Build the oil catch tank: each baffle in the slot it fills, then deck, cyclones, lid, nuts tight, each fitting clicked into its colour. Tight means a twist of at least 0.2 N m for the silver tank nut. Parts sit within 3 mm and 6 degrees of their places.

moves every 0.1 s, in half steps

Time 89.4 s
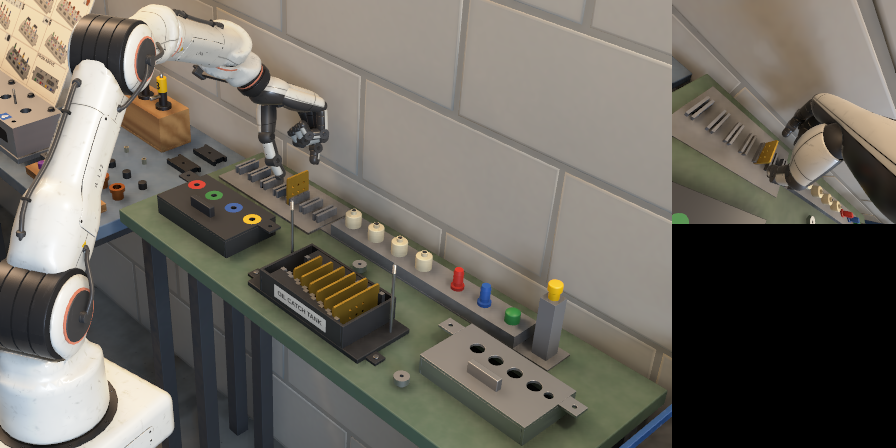C533 R484743679517597481574500567041t522523677i521610678m509562605r486557594l470556584e424643572

R501500496
hold
hold
hold
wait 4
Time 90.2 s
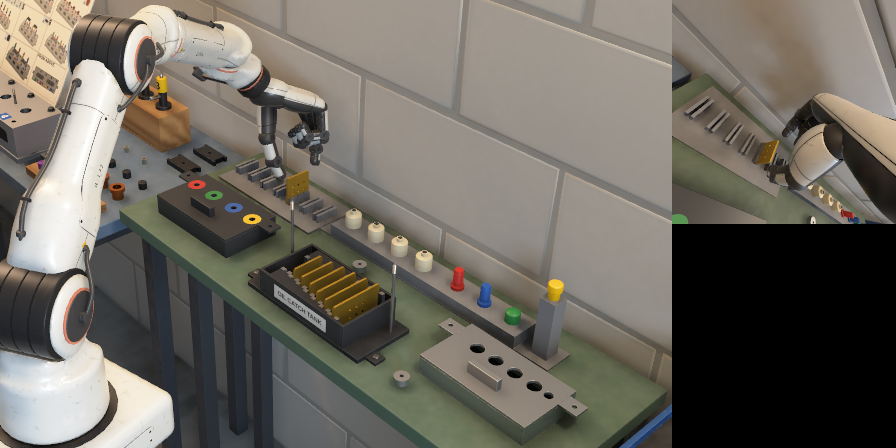C533 R484743678517597481574500567041t522523677i521610678m509562605r486557594l470556584e424642572

R501504496
R501510496
R499518498
R499520498
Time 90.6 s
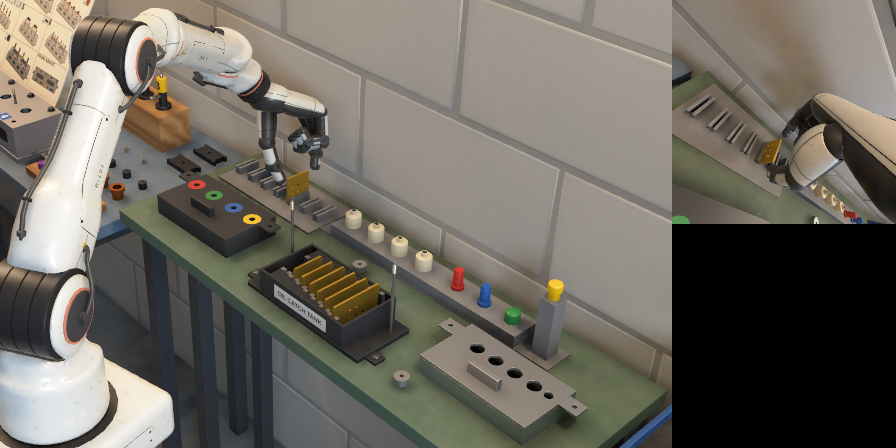C533 R484746678517597481574500567041t522523677i521610678m509562605r486557594l470556584e425643572

R499518498
R501512498
R501506496
hold
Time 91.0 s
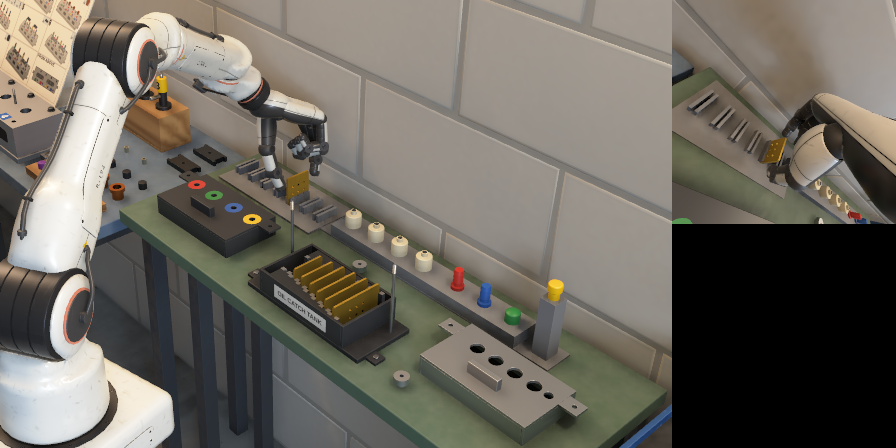C533 R484749678517597481574500567041t522523677i521610678m509562605r486557594l470556584e425644573

hold
Rt500504500i500497500
Rt500509500i500491500
Rt500503500i500498500
Rt500508499i500493499m500500498r500500498l501500499
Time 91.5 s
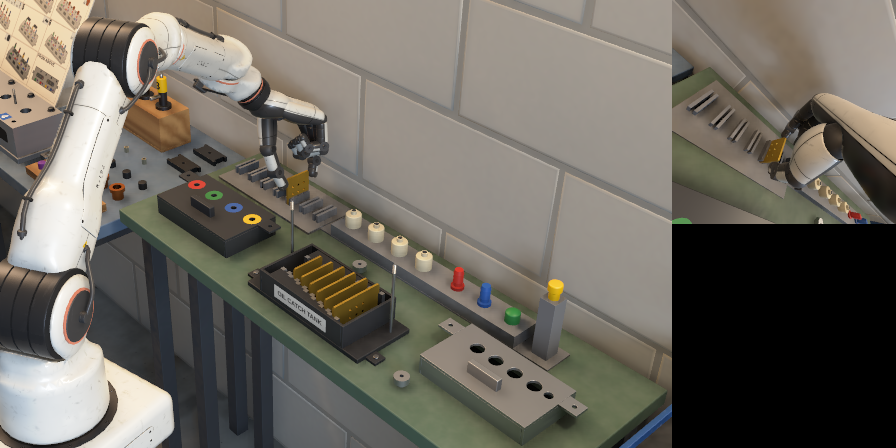C533 R484749678517597481574500567033t522529677i522604678m509562605r486557594l470556584e425644573

Rt500503500i500495500m500500501r499500500l501500500
Rt500504500m500500501r500500501
R501498498t500505499i500495499m500501500r499500500
Rt501512497i501488497m500500496r500500496l500500497
Rt501518496i502482496m500500495l501500496
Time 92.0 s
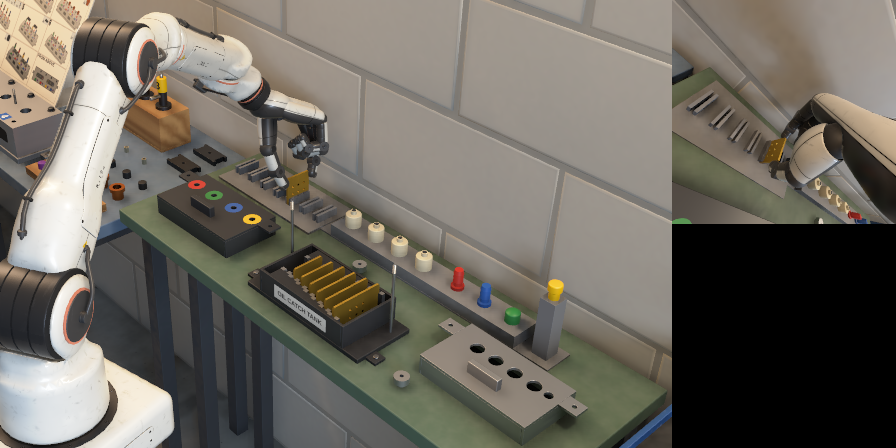C533 R484749678517597481574500567030t521531676i521602678m509562604r486557592l470556583e425644573

Rm500500495r500500496l501501496
Rt501518496i502482496m500500495r500500496l501501496
Rm500500496r500501496
Rm500500496r500501496l500501497
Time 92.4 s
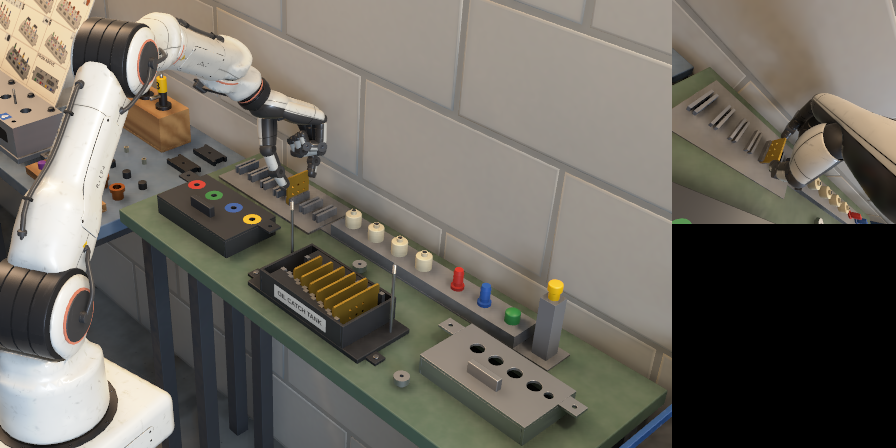C533 R484749678517597481574500567029t521532676i521601678m509562597r486557587l470557578e425644573

Rt501518497m500500496r500501496l500501497
Rm500500496r500501496l500501497
Rm500500496r500501496l500501497
R501488498
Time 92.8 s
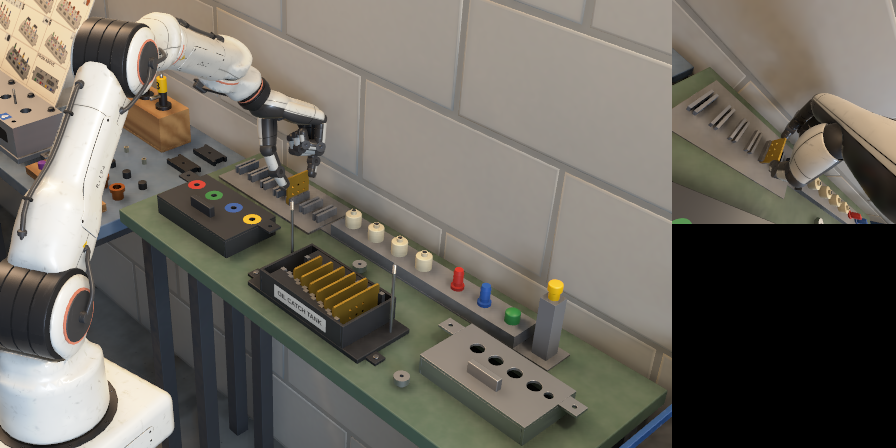C533 R484749678517597481574500567029t521532676i521601678m509562592r486558582l469558574e425644573

R501476498m500502498r499502498l500501498
R501456496
R502442494
R505438491m500500499r500502499
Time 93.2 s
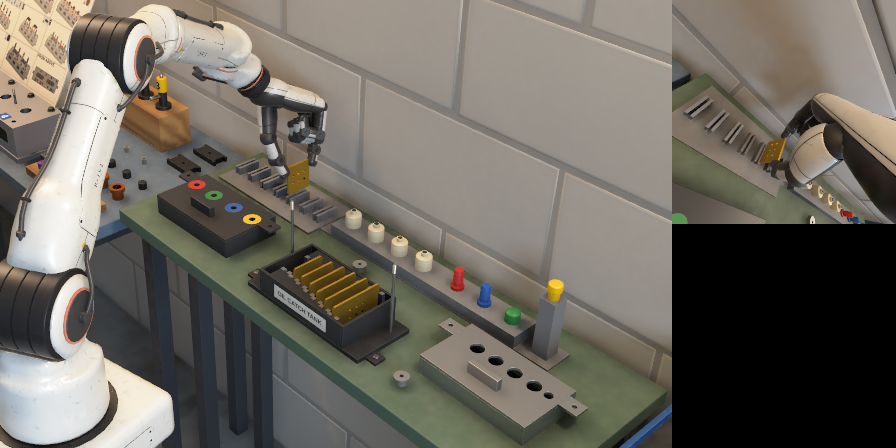C533 R484741678517597482574499567030t521532676i521601678m509564590r486560580l469559572e424641571

R508442486
R516444476
R521448465
R533458447
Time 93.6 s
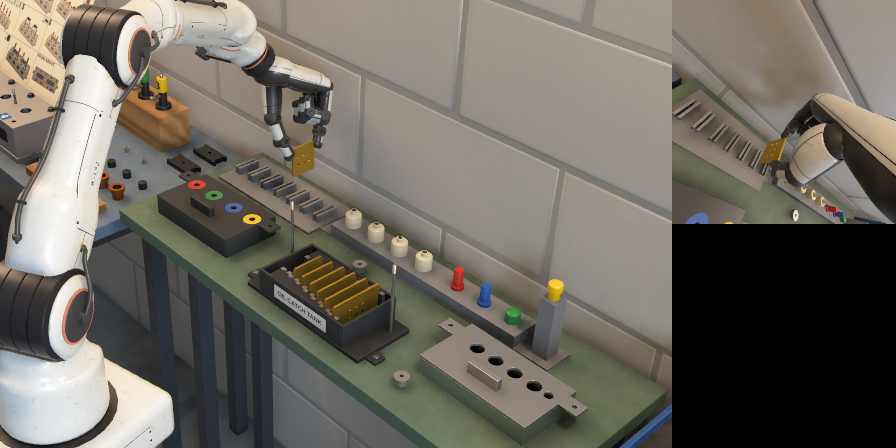C533 R487729674517597482574499567029t521532676i521601678m509564589r486561579l469559572e424636565

R546468430
R552482418
R550492411
R541498406
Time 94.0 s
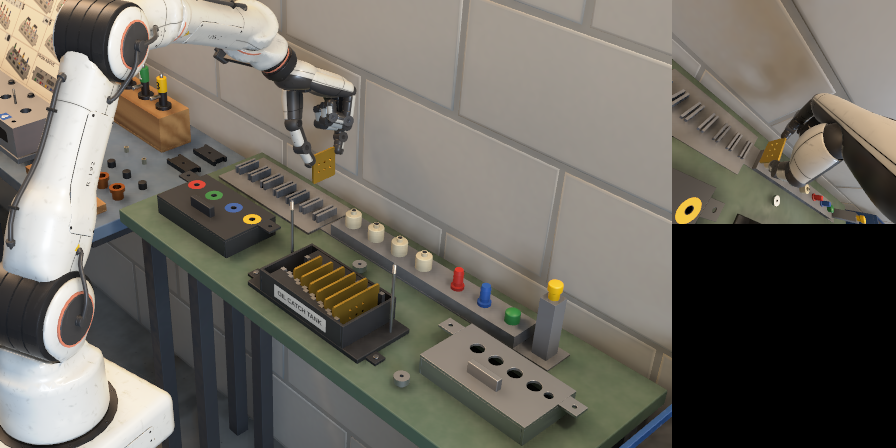C533 R498725657517597482574499567029t521532676i521601678m509564589r486561579l469559572e425629553

R530498402498502499500
R510498399
R492496397
R474496400
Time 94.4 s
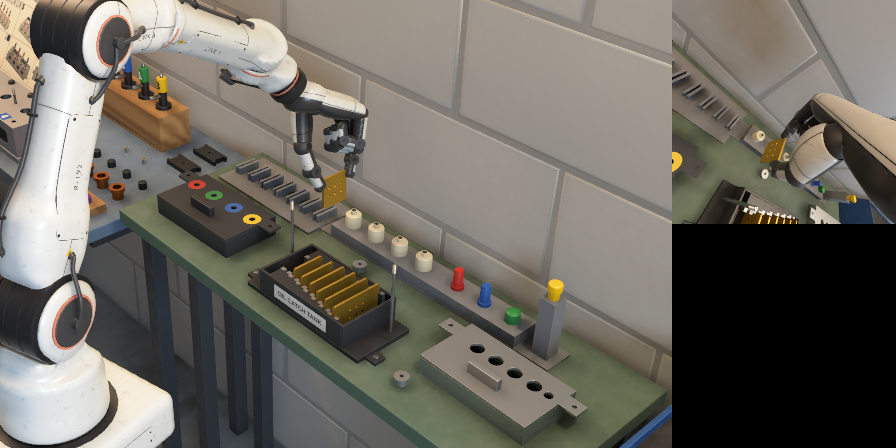C533 R501725635518597482574499567029t521532676i521601678m509564589r486561579l469559572e422621538

R462498405
R452498410
R451500414
R459504429
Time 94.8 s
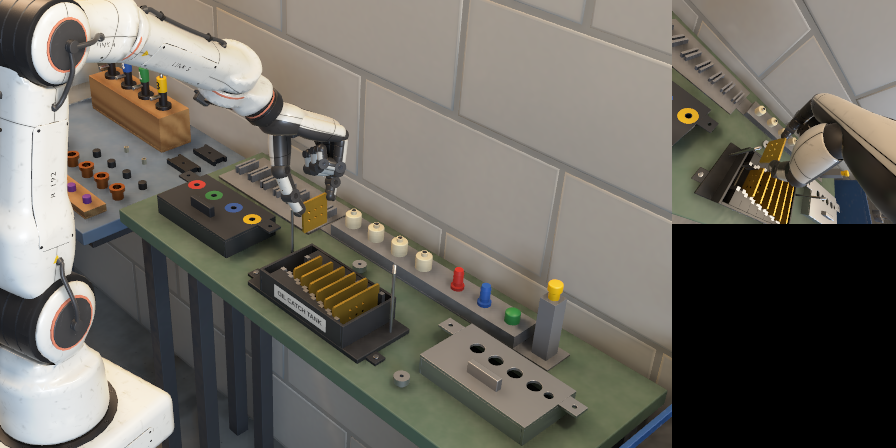C533 R492725615518597482574498567029t521532676i521601678m509564589r486561579l469559572e412616521

R468514446
R479530466
R487542479
R495538490
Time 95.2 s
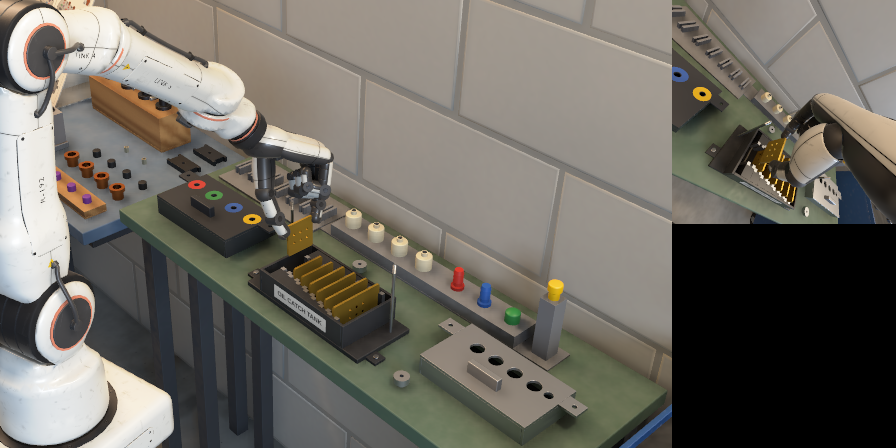C533 R487731607518597481574499567029t521532676i521601678m509564589r486561579l469559572e409615517

R499526498
R500514500
hold
hold
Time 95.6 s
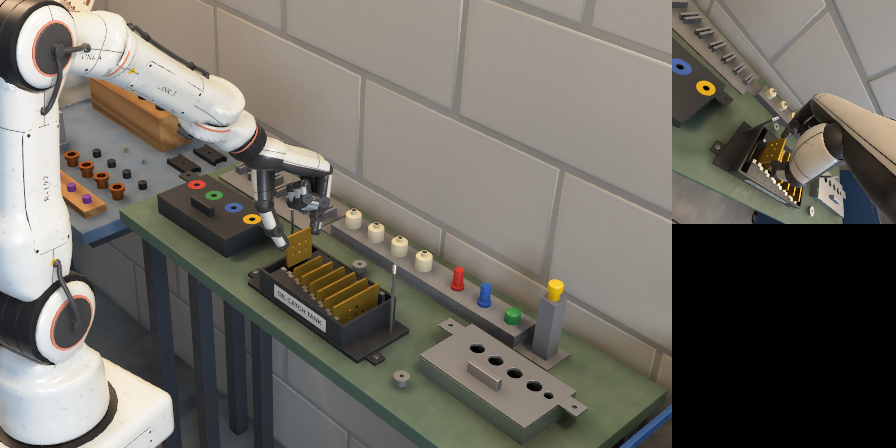C533 R487735607517597481575500567029t521532676i521601678m509564589r486561579l469559572e411615519

hold
hold
hold
R500500500
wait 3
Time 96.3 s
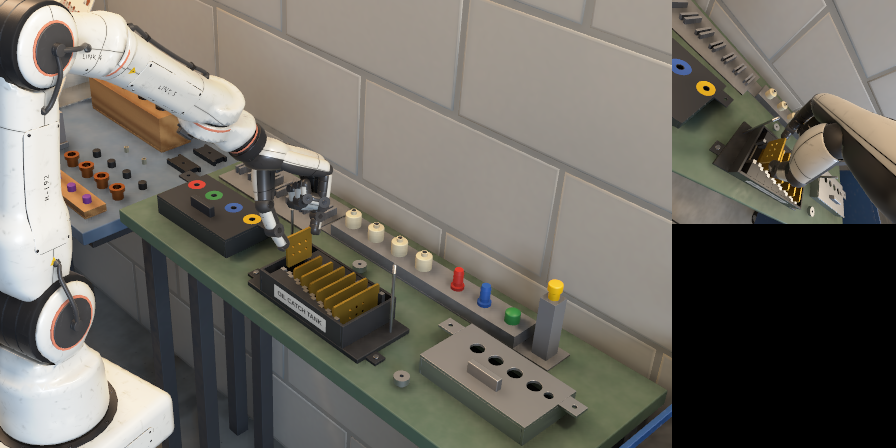C533 R487735607518597481575500567029t521532676i521601678m509564589r486561579l469559572e411615519

R499504498501500502500
R499508498503498503500
R501512498
R500510500
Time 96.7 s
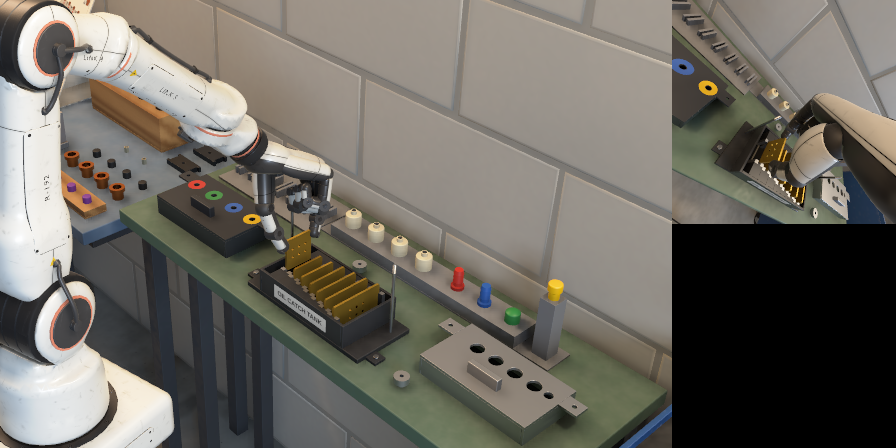C533 R487737607516597482574500567029t521532676i521601678m509564589r486561579l469559572e411615519

R500508500
R501502498500500500500
R499498498
hold
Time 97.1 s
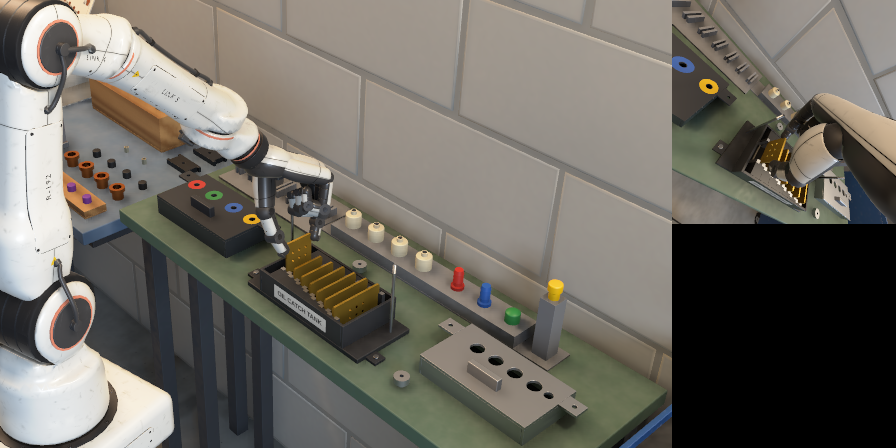C533 R487739607516597482574500567029t521532676i521601678m509564589r486561579l469559572e412615520

hold
hold
R501506498
R501516498
R501528498
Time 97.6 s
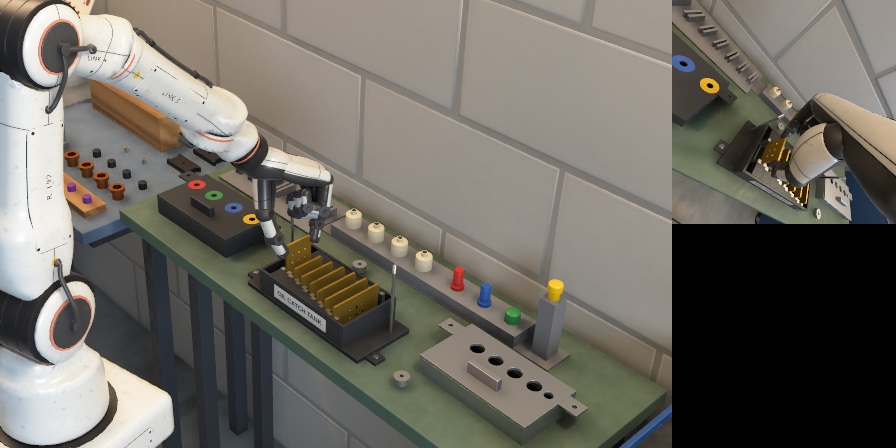C533 R487740607516597482574500567029t521532676i521601678m509564589r486561579l469559572e412616521

R499534498
R499530498
R498520499t500514497i502486497
R499510498t500505499i501495499
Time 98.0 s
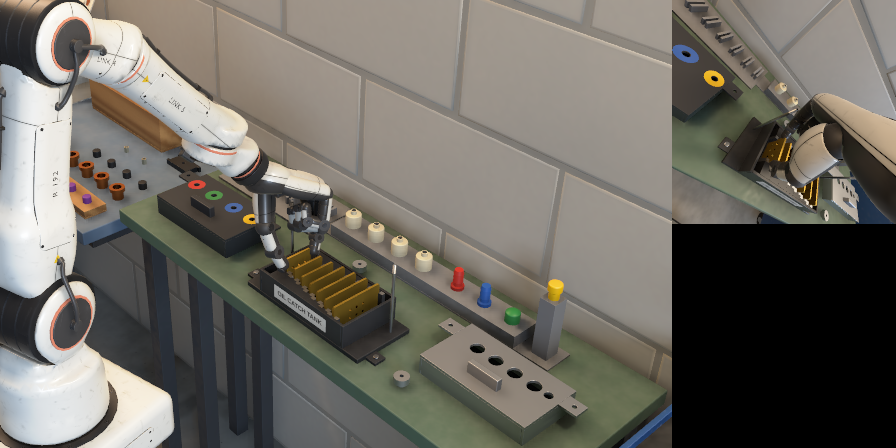C533 R487747607516597482574500567030t521532676i521601678m509564589r486561579l469559572e415616525

R501502498t500499500i500501500
Rt500499500
Rt500498500i500502500
Rt500498500i500503500
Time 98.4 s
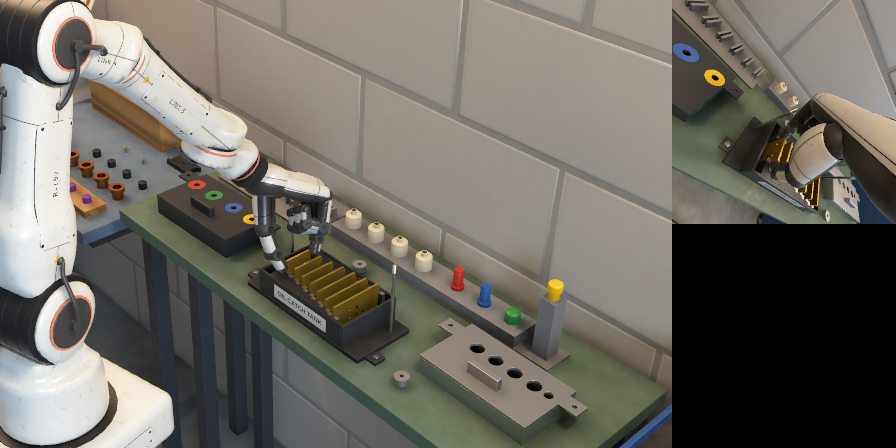C533 R487747607516597482574500567033t521529676i521603678m509564589r486561579l469559572e415616525

Rt500494500i500506500m500499503r500499502l500499502
Rt500492500i500508500m500499508
Ri500509500m500497510r500497508l501497507
Rt500498500m500499510r500498505l501499504
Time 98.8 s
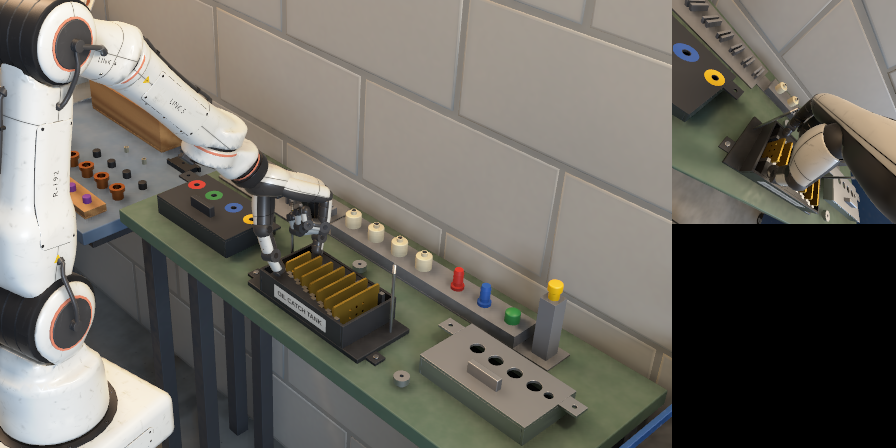C533 R487747607516597482574500567042t521523676i521609678m509562595r486560582l468558574e415616525

Ri500504501m500500508r500496506l501498507
Rt500501500r500497505l501499506
Rt500502500i500500501m500501503r500500507l501499506
Rt501507500i501493500m499500500r500502503l501500502
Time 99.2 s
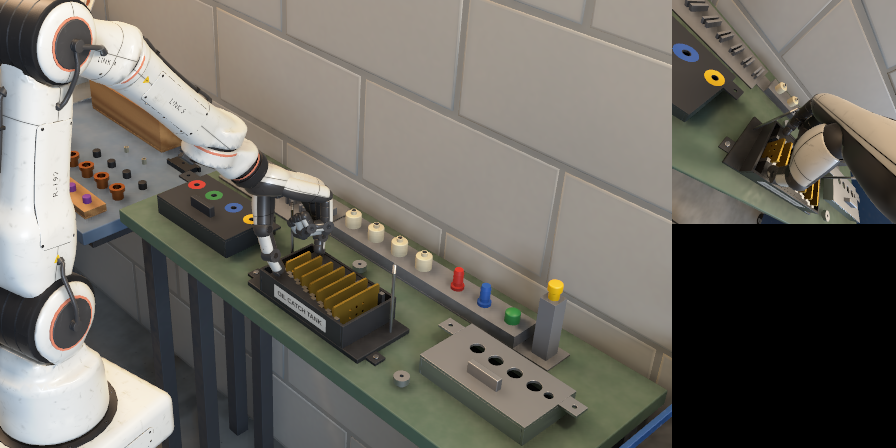C533 R487747607517597482574500567044t521523676i521614678m509562605r486556591l470555584e415616525

Rt501513499i501487499m500500496r500502498l501501497
Rt500498500i500497499m500500501r500500501l500500501
Ri500502500l500500501
Rt499492500i499506500
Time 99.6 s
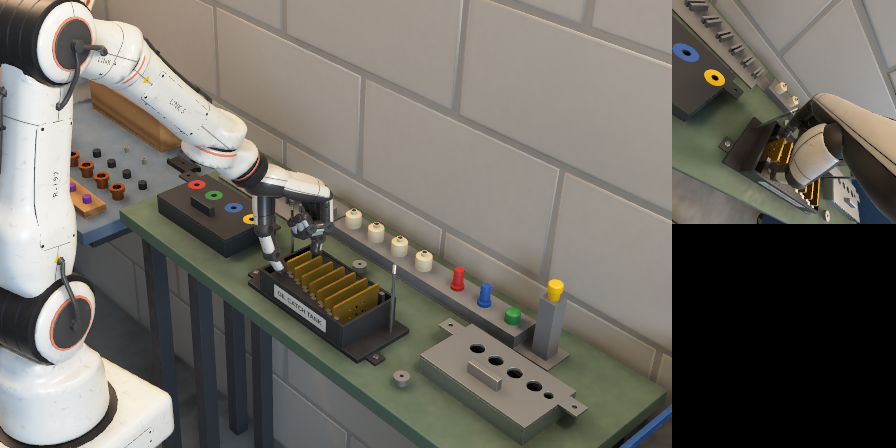C533 R487747607517597482574500567035t522528676i521606678m509562604r486557592l470556584e415616525

R501498498t500497500i500504500
R501490498i500503500
R501474498
R503454497i500499500
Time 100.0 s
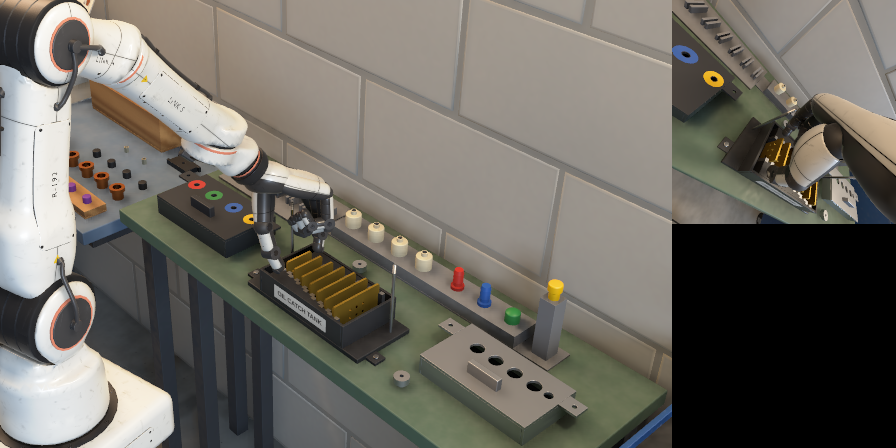C533 R487745607516597482574500567043t521522676i521611678m509562606r486557594l470556584e414616524

R509440492t500497500i500502500
R522444482501500502500t500492500i500508500
R537458467503500503500t500487500i500513500
R556478452505502504500t500484500i500516500
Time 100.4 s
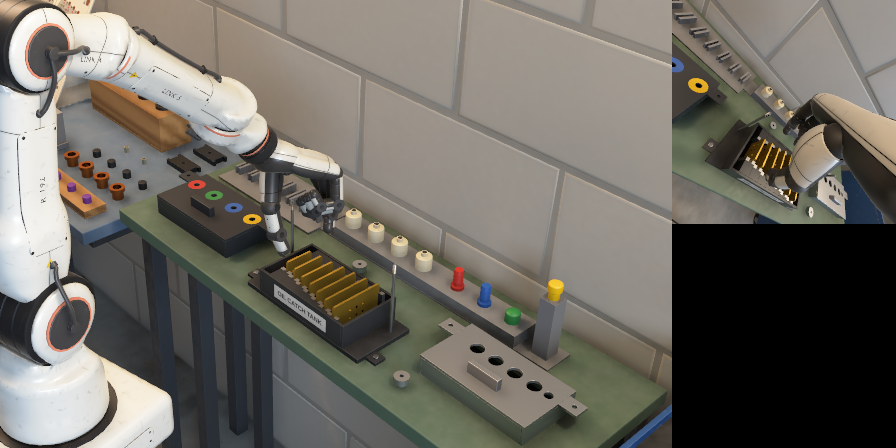C533 R492734603515597483574500567055t521515676i521619678m509562606r486557594l470556584e410615516

R571490440505502506500t500483500i500516500
R579496434505500506500t500482500i500516500
R581498433505500504500t500483499
R577498433506502502500t500487498i500512498
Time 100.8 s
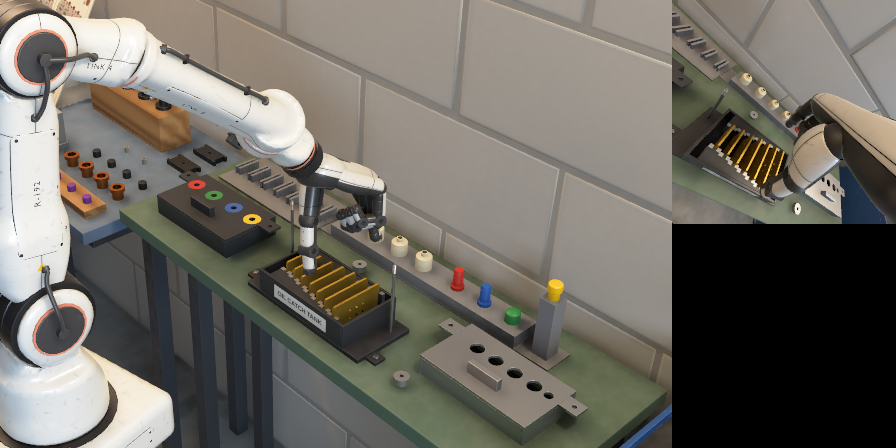C533 R508733590511599487574501567089t521491676i521640678m509562606r486557594l470556584e412615515

R572498436504502501500t500493499
R571498438504502501500
R572500436503500503500
R574498435503500503500
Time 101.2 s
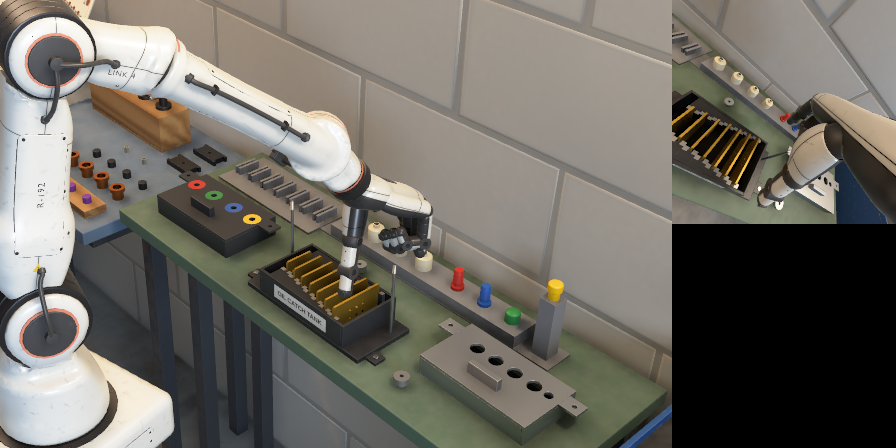C533 R524733577508599491575500567100t521484675i521648676m509562606r486557594l470556584e418616516

R580498430505502504500
R582500429505502504500
R582500429506500502500
R585500427506500502500
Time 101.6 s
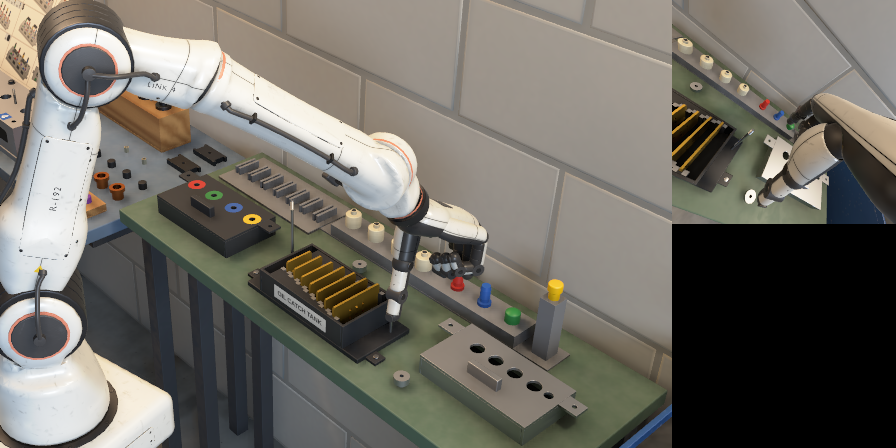C533 R542733562504600496575500566100t521484675i521648676m509562606r486557594l470556584e430618516

R582500429505502504500
R577502433505502504500
R566510443504502501500
R551524455504502501500
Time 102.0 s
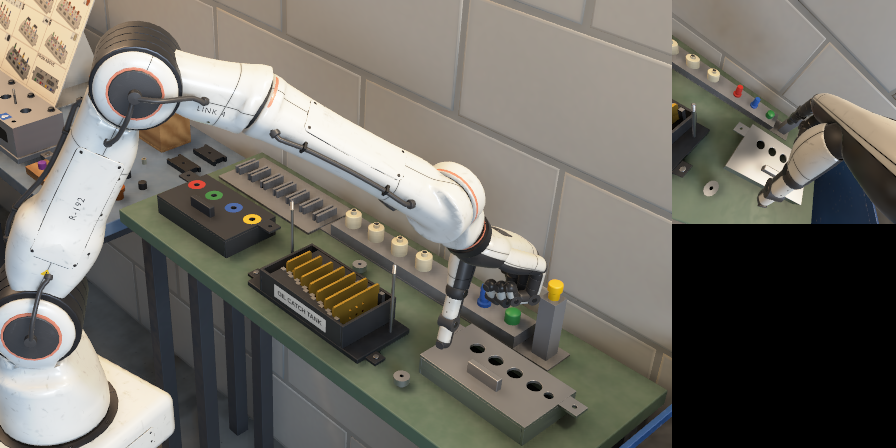C533 R557733549501600499575500566100t521484675i521648676m509562606r486557594l470556584e445624513

R534542471
R520550483
R506542494
R499524498
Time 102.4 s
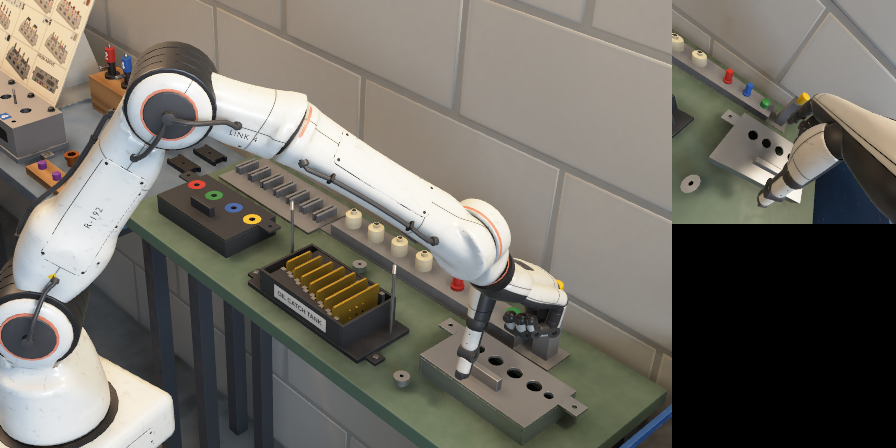C533 R565743543499600501575500566100t521484675i521648676m509562606r486557594l470556584e453629512

R496512501
hold
hold
hold
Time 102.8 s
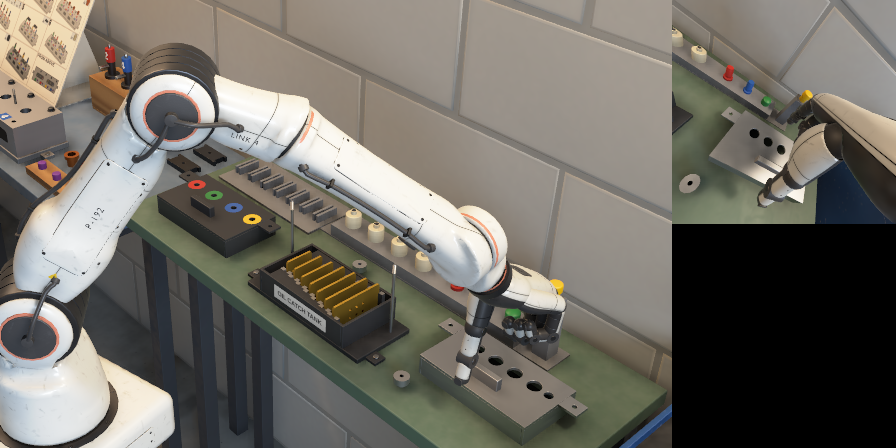C533 R564745544500600501576499565100t521484675i521648676m509562606r486557594l470556584e454629512

R498498499
hold
R496498499
R496498501
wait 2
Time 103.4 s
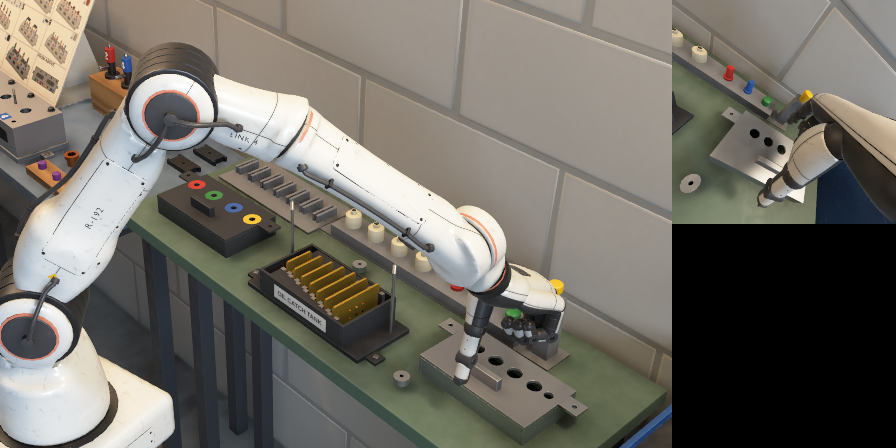C533 R564745544500600501576499565100t521484675i521648676m509562606r486557594l470556584e453629512

hold
Ri501500500
Ri503501500m499500511
Ri507501501m498513541
Ri509501501m498551565
Ri509500501m501582555
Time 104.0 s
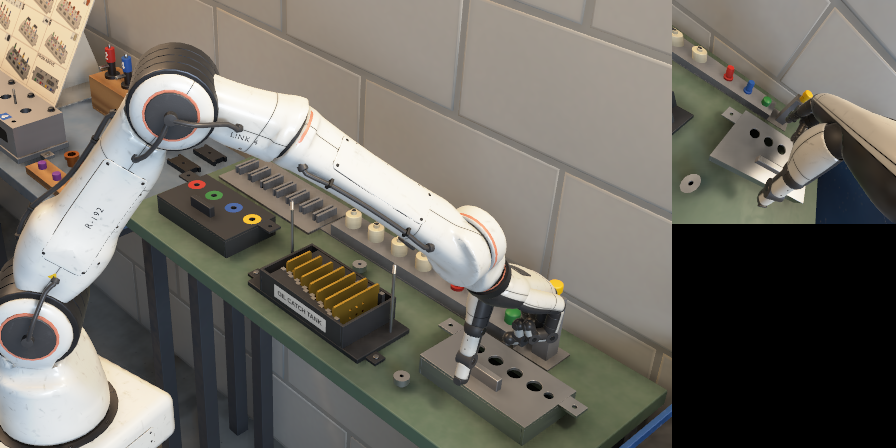C533 R564745544500600501576499565108t521484675i528650676m507578652r486557594l470556584e453629512

Rm502560527
Rm502533502
Rm501514499
hold
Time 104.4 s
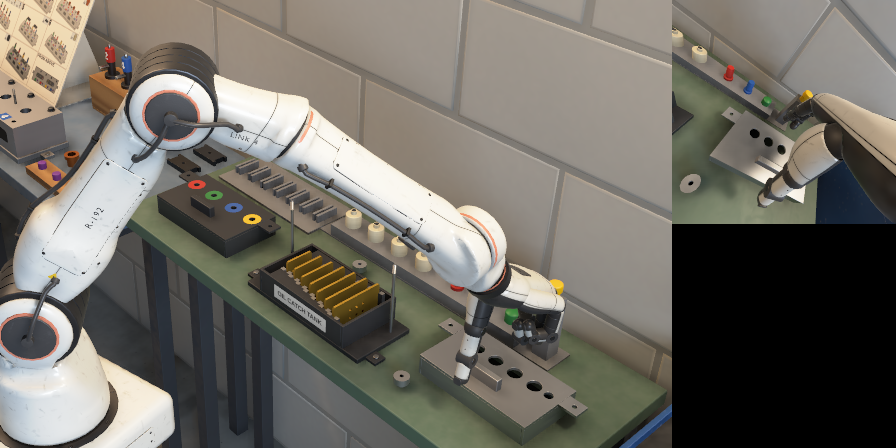C533 R564745544500600501576499565137t521484675i534649677m509642678r486557594l470556584e453629512

R498502499t500504501i500496501m500501500
R498510499t500506502i500494502m500493500r500500499
R498518499t500502501i500497501m500497500r499500500
R498526499
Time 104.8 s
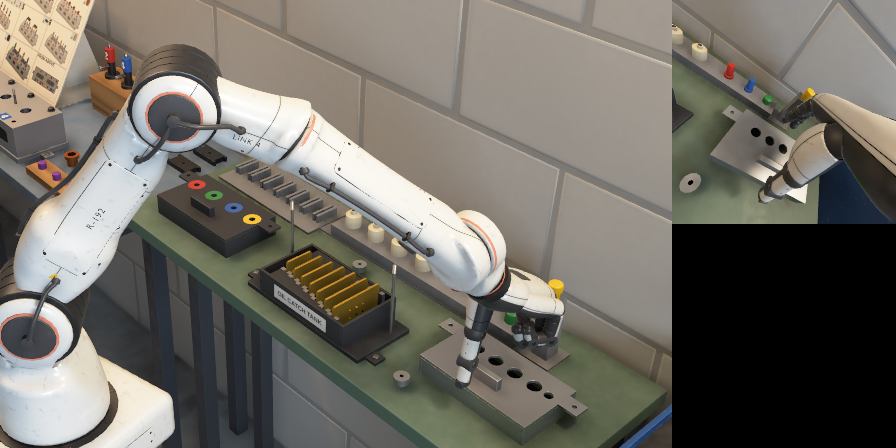C533 R564748544500600500576500566134t521489677i534645678m509643678r486557593l470556584e455630512

R498530499r500500501
R498532499500498500500i500502499
R498530501
R498524501
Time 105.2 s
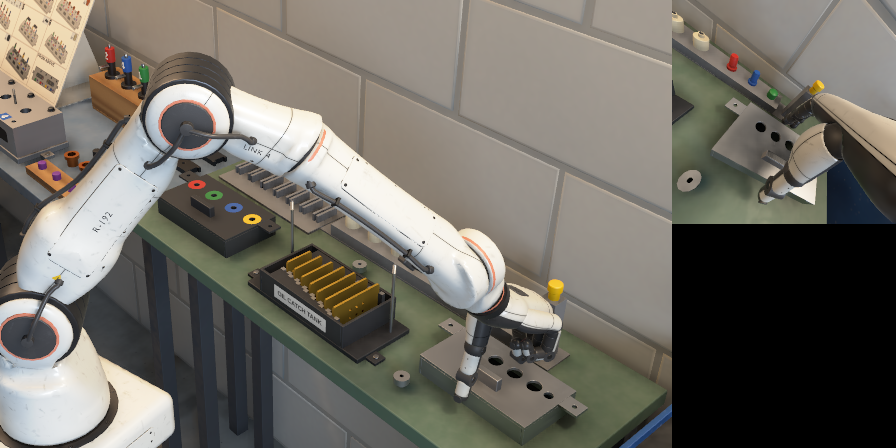C533 R564755544500600501575500566133t521488676i533640680m509645678r486557594l470556584e458632512

R498516499
R496508499i501507498
R496502499i501508497
hold
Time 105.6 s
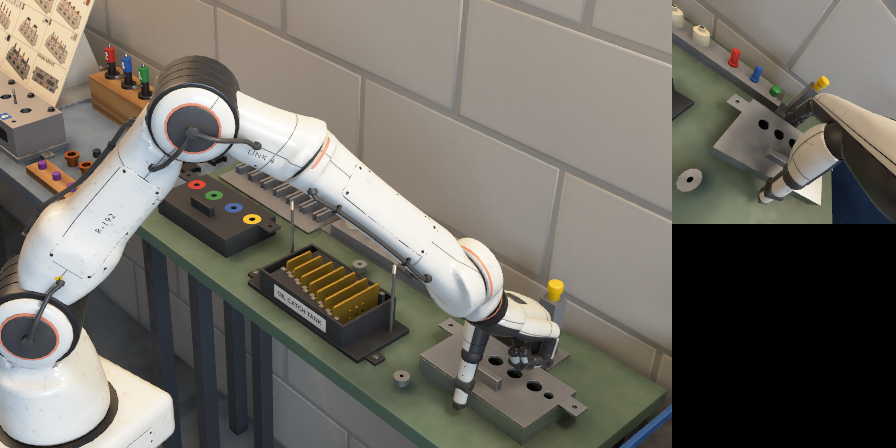C533 R564757544500600501575500566135t521488676i534643679m509645678r486557594l470556584e459633512

Rt500506501i500500499m500496500
R498498499t500512501i500503499m500490500
Rt500513500m500488500
Rt500505500i500504499m500499500
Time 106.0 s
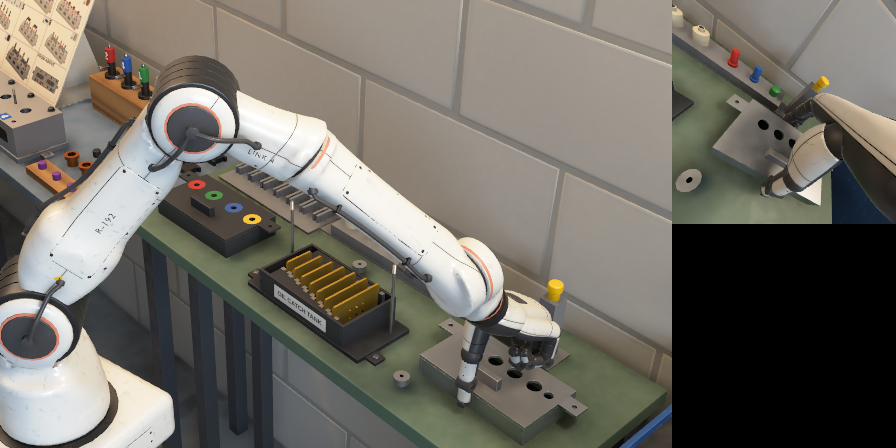C533 R564757544500600501575500566121t522498677i534643679m509636678r486557594l470556584e459633512

Rt500501501i500499500m500501500r500501498l501500499
Rt500505501m500495500r500501497l501500498
Rt500509501i500494501r500500496l500500497
Rt500510500i500495500m500494500r500500496l500500497
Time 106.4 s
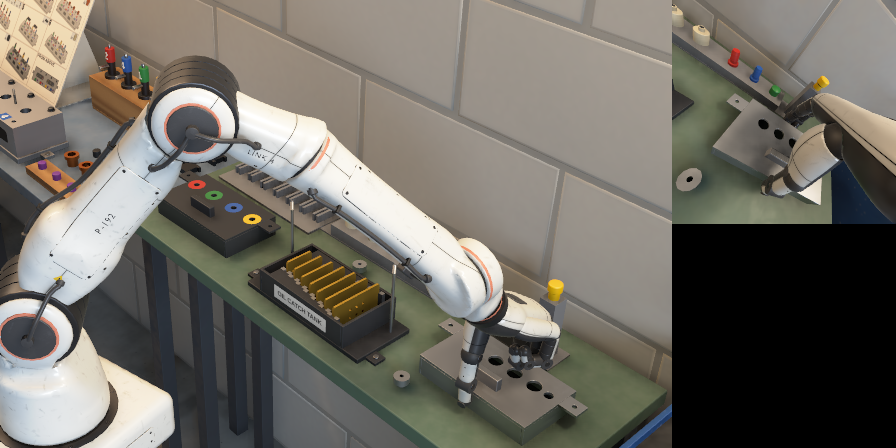C533 R564757544500600501575500566119t522499677i533641679m509637678r486557591l470556582e459633512

Rt500510501i500496500m500494500r500501497
Rt500511501m500493500l501501498
Rt500513501i500497500m500491500r500501498
Rt500514501i500496500
Rt500515501i500496501m500490500l500500499
hold
Rt500517501i500495501m500489500r499500499l500500499
hold
R498496501t500519501i500494501m500488500r500501499l500500499
Rt500520501r500501499
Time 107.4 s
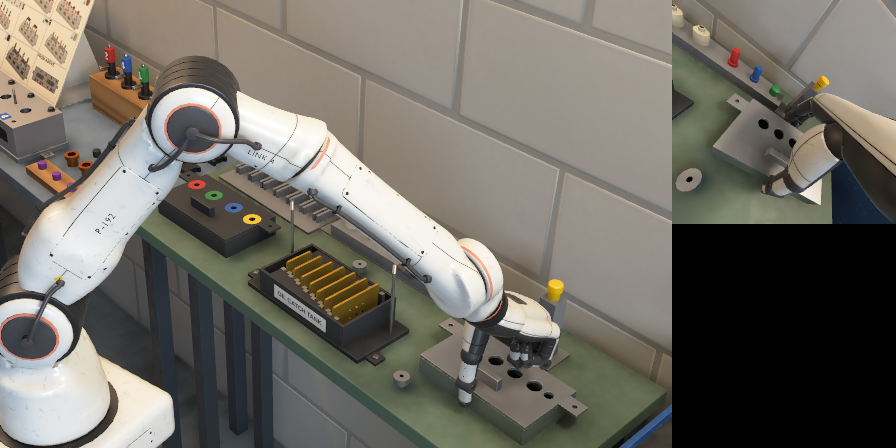C533 R564757544500600501575499566115t522500677i534637679m509636678r486559586l469557578e459633512

Rt500521501i500494501m500487500r500501498l501500499
Rt500522501i499493501
Rt500523501i499492501m500486500l501501499
R498488499t501525501
R498474499
R498448499t501527500i500491501m500484499r500500499l500500499
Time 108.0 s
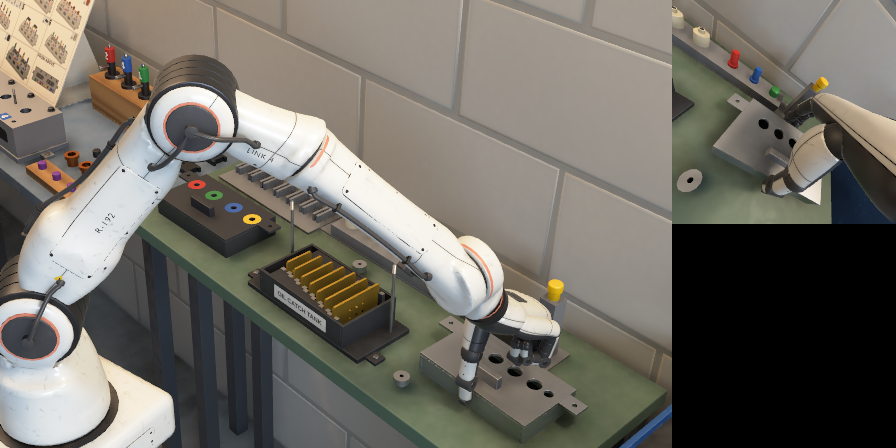C533 R564756544500600501575500566115t522501677i533637679m509636678r486559584l470558577e458632512

R498418499
R498398501t500528500i500489501m500483499r500500498
R498388501
R489392507t500530500i499488502m499482499r500501499l501501499
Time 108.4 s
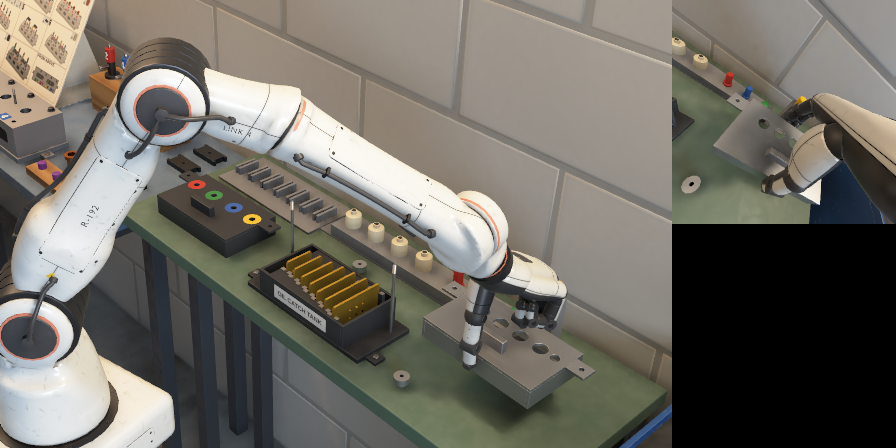C533 R564737544500600501575499566114t522501677i534636679m509636678r486559583l469558576e450627512

R476400516t500531500m499481499
R460418530t500532500i499487502r499501499
R446436540t500533500m500480499l500500499
R431458554t501535500i500486502
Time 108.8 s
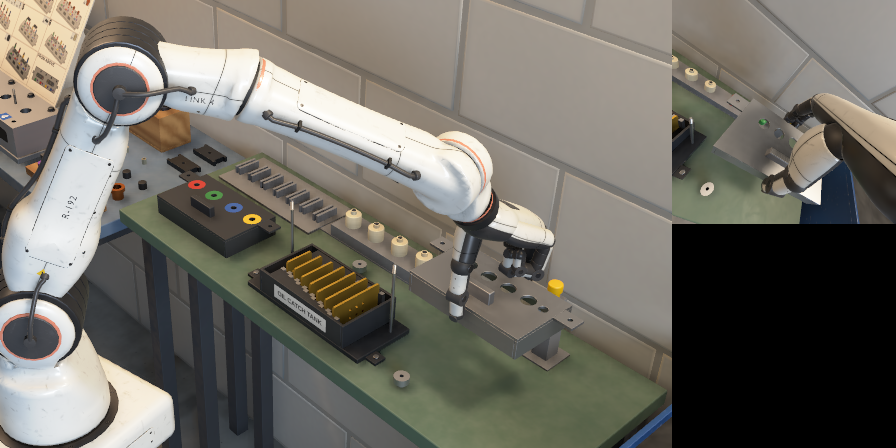C533 R556720550500600501575499566114t522501677i533636679m509636678r486560582l469559575e438621513

R419476561
R411488567t501537499i499485502m500479499r500501499
R413490568
R413492568501498502500t501539499i499484502m500477499r500501498l500500499
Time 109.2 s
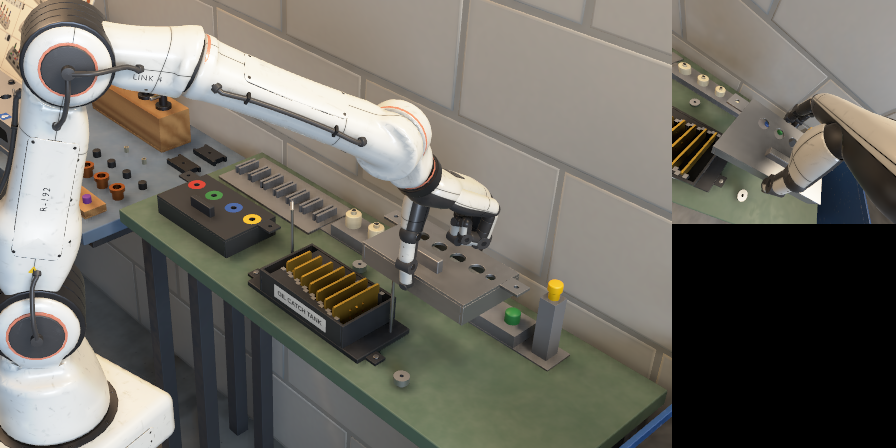C533 R538717564501600500575499566114t522501677i533636679m509636678r485561581l469559574e423616514

R411494565
R411496565502498501500t501541498i499483502m500476498l500501499
R413494568
R413494568499498502500
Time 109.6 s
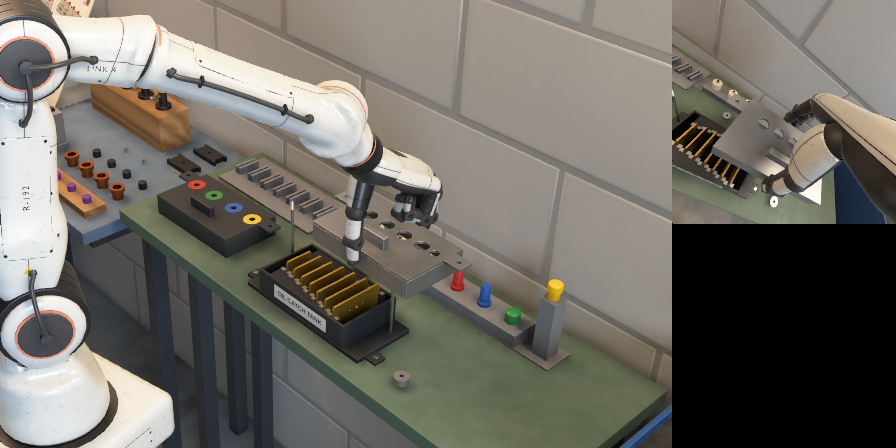C533 R519717578501600501575499566114t522501677i533636679m509636678r486561580l468559573e410615512

R416494564
R424496556502498501500
R438500546
R457514533501498502500
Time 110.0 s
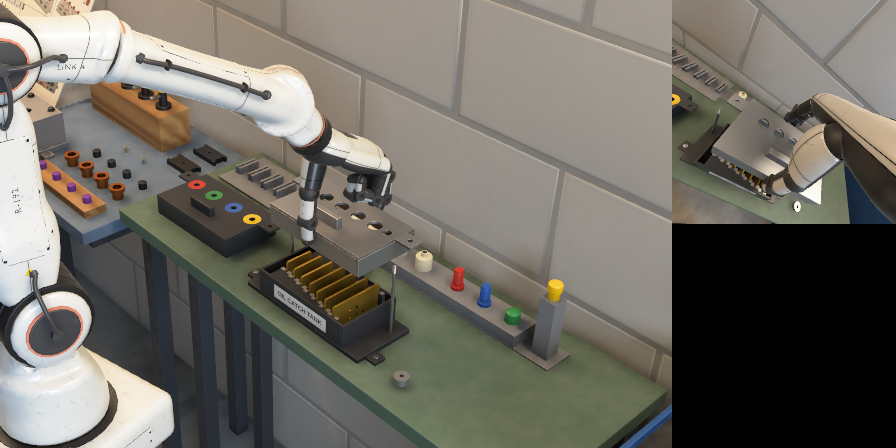C533 R504717590501600500574499567114t522501677i533636679m509636678r486561580l468560573e403615508

R475528520
R487534509
R496526501
R499514498
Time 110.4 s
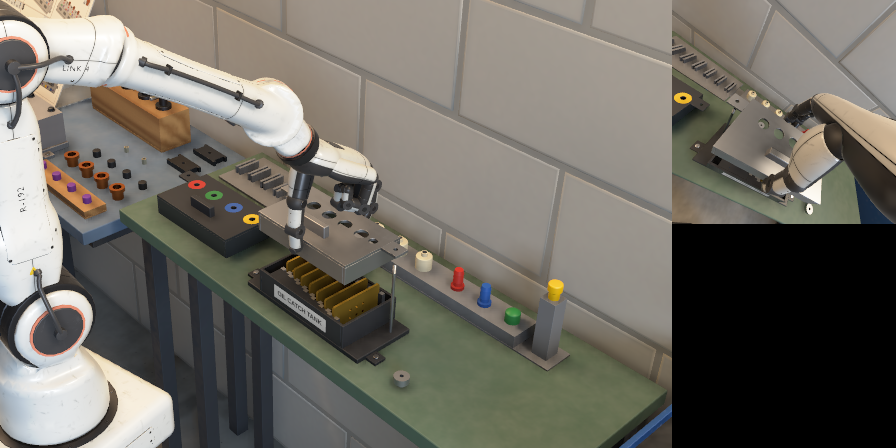C533 R499725594500600500574500567114t522501677i533636679m509636678r486561580l468560573e405615510

hold
R500496500
hold
hold
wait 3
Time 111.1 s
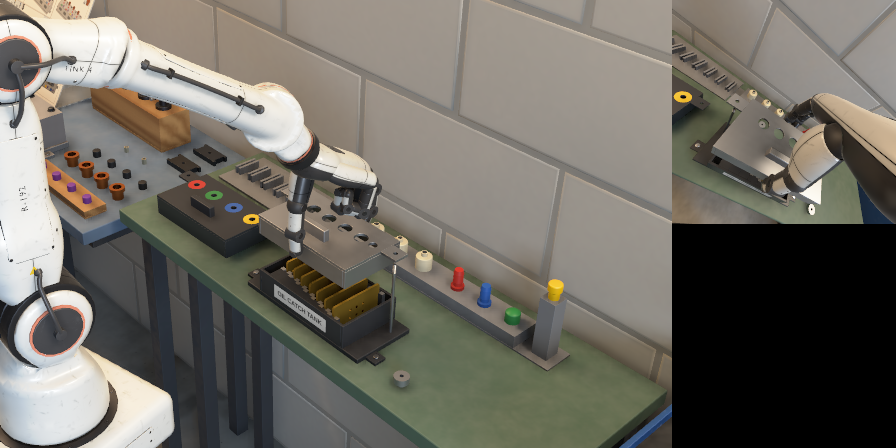C533 R499726594500600501574500567114t522501677i533636679m509636678r486561580l468560573e406615510

R501496496
hold
hold
hold
R499502498
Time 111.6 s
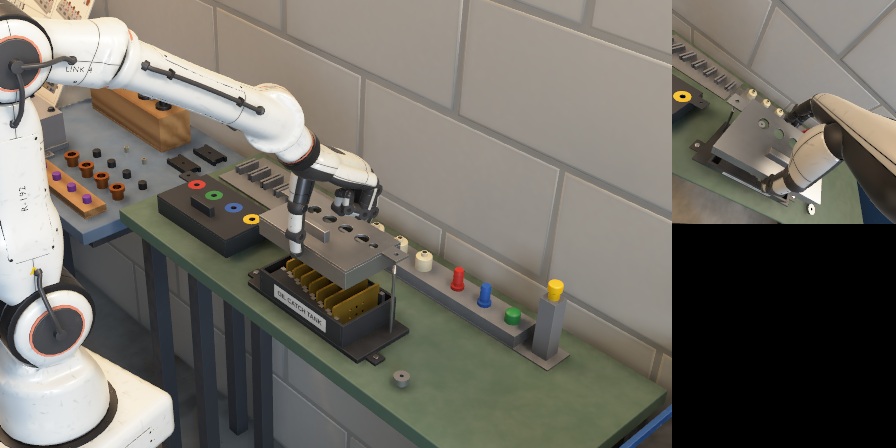C533 R499726593500600501574500567114t522501677i533636679m509636678r486561580l468560573e406615510

R497508495
R497512495
R499510496
R499510498
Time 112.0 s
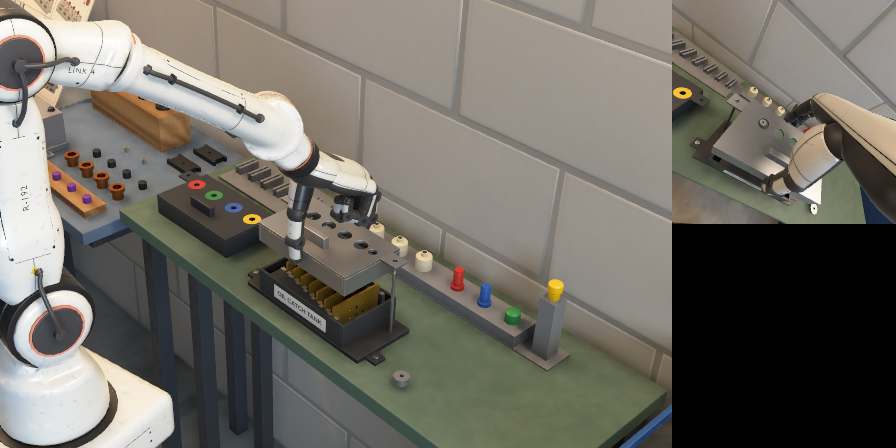C533 R499729593500600501574500567114t522501677i533636679m509636678r486561580l468560573e407615511

R499510498
R500504500
R500498500
hold
